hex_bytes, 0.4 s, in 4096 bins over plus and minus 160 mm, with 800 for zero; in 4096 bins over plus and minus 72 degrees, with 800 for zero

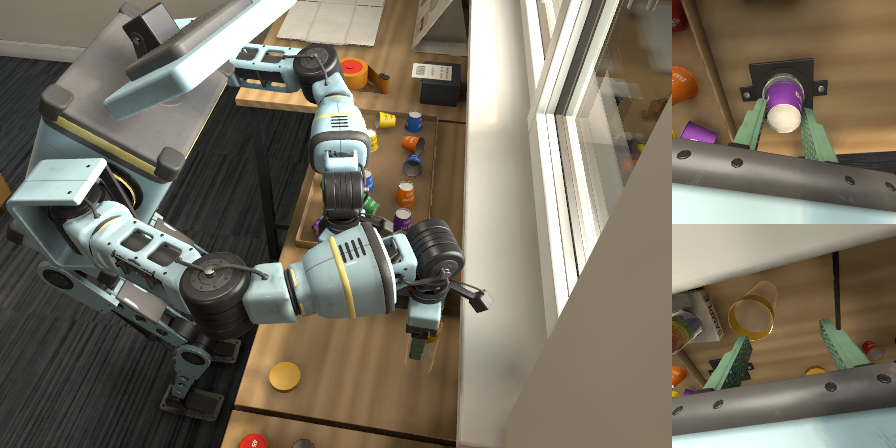R 138 829 528, 0 100 1, -17 1 -99, 78. L 11 920 748, 0 100 0, -47 0 -88, 39. Base. Camera 1002, 0 73 68, 100 0 0

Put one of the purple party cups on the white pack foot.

8008008008008008004957DF802888800800800A5A800800800
